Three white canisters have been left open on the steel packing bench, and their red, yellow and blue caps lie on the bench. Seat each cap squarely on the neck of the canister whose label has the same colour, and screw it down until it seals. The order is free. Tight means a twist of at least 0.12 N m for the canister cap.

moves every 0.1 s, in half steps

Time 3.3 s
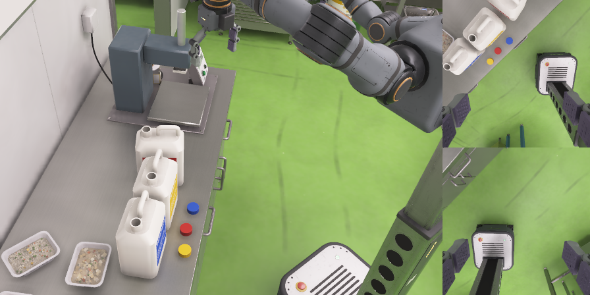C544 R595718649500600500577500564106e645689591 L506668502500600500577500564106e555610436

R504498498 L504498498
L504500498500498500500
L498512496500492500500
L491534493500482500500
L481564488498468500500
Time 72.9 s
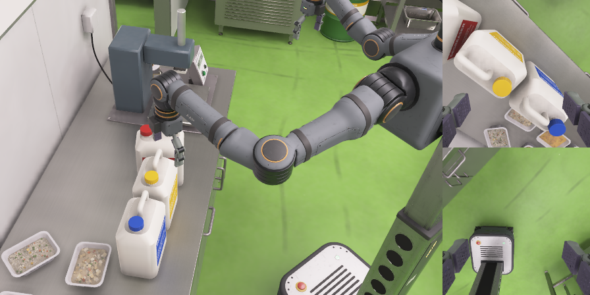C544 R595733649500600500577500564106e645704591 L478735482499600500557501418106e542687432

hold
L506498499
hold
hold
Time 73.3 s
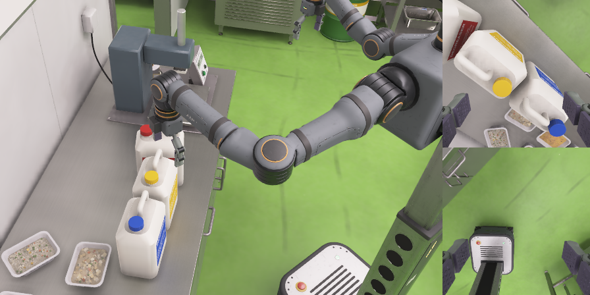C544 R595733649500600500577500564106e645704591 L478735483499600500557501418106e542687432

hold
hold
hold
hold
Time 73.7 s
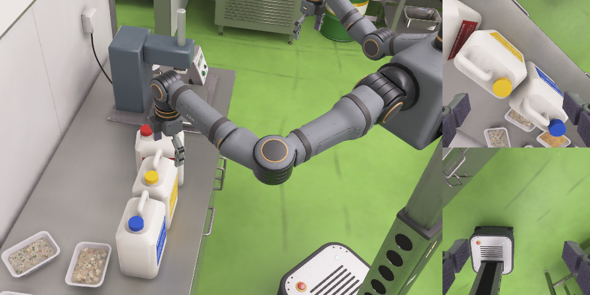C544 R595733649500600500577500564106e645704591 L478735483499600500557501418106e542687432

done
